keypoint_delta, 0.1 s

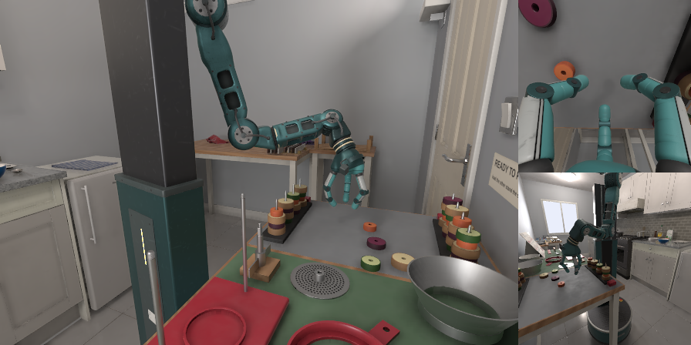R 255 293 786, -1 100 0, -60 -1 80, 50, tips 0 -34 152, 29 17 152, -29 16 152. Base. Camera 1231, 0 25 97, 100 2 0

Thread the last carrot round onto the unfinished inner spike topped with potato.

R542517479503500493501501503t500500500i500500500m500500500 B500500500
